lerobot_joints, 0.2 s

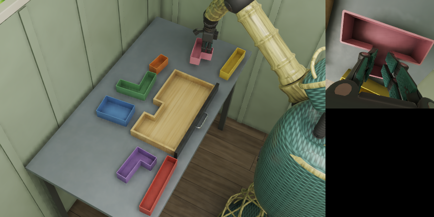R joints 130 13 -39 98 35 -40 -71, 639 -644 96, 0 0 -100, 14 -99 0, 28. Torso joints 628. Camera 270 865 1553, 23 -56 -80, -91 -41 2
{"j1.pos": 130.0, "j2.pos": 12.7, "j3.pos": -38.7, "j4.pos": 98.2, "j5.pos": 35.1, "j6.pos": -39.9, "j7.pos": -71.3, "grip.pos": 25, "t1.pos": 628.2}

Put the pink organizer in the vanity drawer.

{"j1.pos": 130.8, "j2.pos": 11.7, "j3.pos": -39.9, "j4.pos": 98.2, "j5.pos": 35.4, "j6.pos": -41.5, "j7.pos": -71.6, "grip.pos": 26, "t1.pos": 629.2}
